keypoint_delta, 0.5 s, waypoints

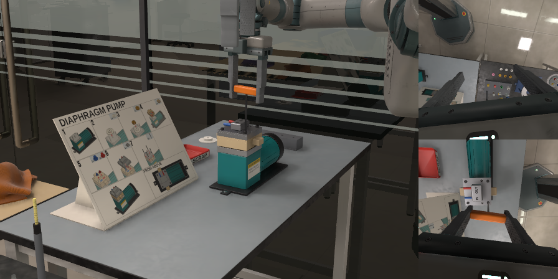R 102 360 1564, -1 100 0, 76 1 -65, 79. L 46 108 902, 0 100 0, -24 0 -97, 128. Base. Camera 640, 0 30 96, 100 0 0

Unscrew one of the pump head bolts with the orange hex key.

R499494500576500526428500475 L500500500500500500500500500 B500500500
